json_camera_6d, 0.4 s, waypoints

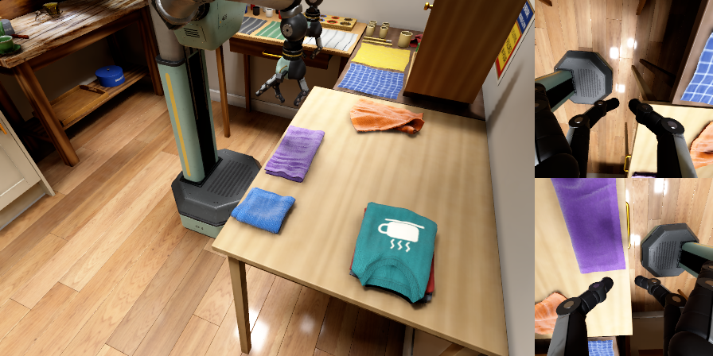R 72 -258 1078, -1 71 70, -92 -27 27, 31, tips 0 -25 145, 23 103 129, 0 23 146, -23 103 129. L 178 -532 1414, -1 72 70, 92 27 -27, 12, tips 0 16 145, 23 -103 129, 0 -14 146, -23 -103 129. Base. Camera 1508, 1 -72 -70
{"right": {"position": [0.072, -0.258, 1.078], "rotation": [-0.382, 0.646, -0.661, -0.924, -0.273, 0.267], "gripper": 0.031, "thumb": [0.000, -0.025, 0.145], "index": [0.023, 0.103, 0.129], "middle": [0.000, 0.023, 0.146], "ring": [-0.023, 0.103, 0.129]}, "left": {"position": [0.178, -0.532, 1.414], "rotation": [0.385, -0.642, 0.663, 0.923, 0.274, -0.271], "gripper": 0.012, "thumb": [0.000, 0.016, 0.145], "index": [0.023, -0.103, 0.129], "middle": [0.000, -0.014, 0.146], "ring": [-0.023, -0.103, 0.129]}, "base": [0.000, 0.000, 0.000]}

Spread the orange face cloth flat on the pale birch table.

{"right": {"position": [0.108, -0.258, 1.087], "rotation": [-0.352, 0.668, -0.655, -0.936, -0.253, 0.245], "gripper": 0.018, "thumb": [0.000, -0.020, 0.145], "index": [0.023, 0.103, 0.129], "middle": [0.000, 0.017, 0.146], "ring": [-0.023, 0.103, 0.129]}, "left": {"position": [0.210, -0.507, 1.391], "rotation": [0.396, -0.639, 0.660, 0.918, 0.282, -0.278], "gripper": 0.013, "thumb": [0.000, 0.016, 0.145], "index": [0.023, -0.103, 0.129], "middle": [0.000, -0.015, 0.147], "ring": [-0.023, -0.103, 0.128]}, "base": [0.000, 0.000, 0.000]}
